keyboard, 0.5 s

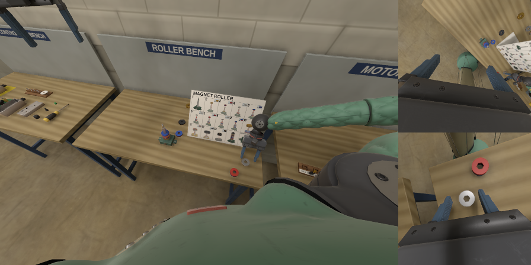R 275 676 332, -16 85 -50, -96 -1 29, 62. L -416 145 448, 0 100 0, 95 0 31, 110. Base. Head -18 53. Camera 736, 0 80 60, 100 0 0

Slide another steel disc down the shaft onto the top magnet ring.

R> a2 f3
